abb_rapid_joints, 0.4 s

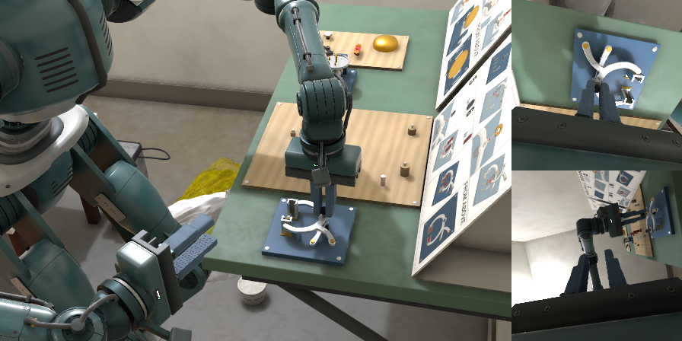R joints 77 72 -93 92 6 58 -18, 487 -231 993, 22 97 1, 0 1 -100, 25. L joints 90 10 -101 66 95 -80 154, 542 28 837, 0 -1 -100, -99 -14 0, 9. Torso joints 323. Base. Camera 892 -768 1641, -39 66 -64, 89 45 -8
T_ROB_R: MoveAbsJ [77.5,71.7,-93.5,91.6,6.1,58.0,-18.3], vmax, fine, tool0;
T_ROB_R: g_MoveTo 25.4;
T_ROB_L: MoveAbsJ [90.0,10.2,-100.6,66.4,94.6,-79.6,154.0], vmax, fine, tool0;
T_ROB_L: g_MoveTo 9.1;
Set_torso [323.1];
Set_base [0.0,0.0,0.0];

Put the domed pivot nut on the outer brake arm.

T_ROB_R: MoveAbsJ [77.5,71.6,-93.5,91.5,6.1,58.0,-18.2], vmax, fine, tool0;
T_ROB_L: MoveAbsJ [89.1,10.1,-100.9,66.1,94.0,-78.9,153.8], vmax, fine, tool0;
T_ROB_L: g_MoveTo 6.6;
Set_base [0.0,-0.1,0.0];
